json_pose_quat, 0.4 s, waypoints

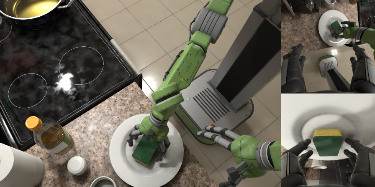R 685 78 35, 41 19 -89, -42 91 0, 90, tips 18 -53 147, 18 53 147, -18 53 147, -18 -53 147. L 572 235 229, 27 -35 -90, -18 -93 31, 126, tips 18 74 147, 18 -74 147, -18 -74 147, -18 74 147. Camera 797 197 877, -24 -33 -91, -81 58 0
{"right": {"position": [0.685, 0.078, 0.035], "rotation": [0.228, -0.209, 0.950, 0.051], "gripper": 0.090, "thumb": [0.018, -0.053, 0.147], "index": [0.018, 0.053, 0.147], "middle": [-0.018, 0.053, 0.147], "ring": [-0.018, -0.053, 0.147]}, "left": {"position": [0.572, 0.235, 0.229], "rotation": [0.168, 0.972, -0.066, 0.148], "gripper": 0.126, "thumb": [0.018, 0.074, 0.147], "index": [0.018, -0.074, 0.147], "middle": [-0.018, -0.074, 0.147], "ring": [-0.018, 0.074, 0.147]}}

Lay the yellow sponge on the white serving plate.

{"right": {"position": [0.682, 0.077, 0.041], "gripper": 0.091, "thumb": [0.018, -0.054, 0.146]}, "left": {"rotation": [0.168, 0.972, -0.066, 0.149]}}
